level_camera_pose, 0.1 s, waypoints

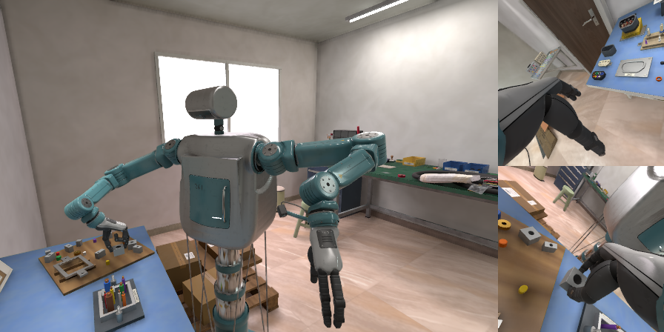R -535 499 905, 0 100 0, 84 0 55, 20, tips 15 22 124, 15 70 125, 7 44 63. L 141 358 437, 0 100 0, 0 0 100, 96, tips 15 12 123, 21 -106 124, 4 -106 125. Base. Camera 606, 0 19 98, 100 2 0
R366625476500600500584500555020t500500500i500500500m500500500 L535590359500600500500500600096t500500500i500500500m500500500 B500500500

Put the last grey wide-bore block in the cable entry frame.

R377621448500600500584500555004t501514497i502487497 L535590359500600501500499600096
